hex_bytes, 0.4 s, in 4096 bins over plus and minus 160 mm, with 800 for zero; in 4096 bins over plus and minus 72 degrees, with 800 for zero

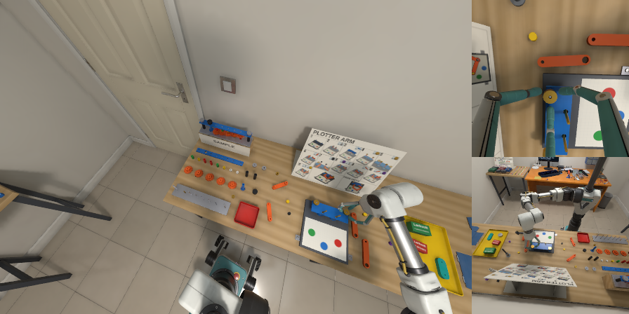R 544 811 149, 0 100 0, -75 0 -66, 37, tips 0 -25 199, 21 13 199, -22 13 200. Base. Camera 1678, -1 87 50, 100 1 0

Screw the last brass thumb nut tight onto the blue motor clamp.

8008058377FF809461C99800800800800800800800800800800800800
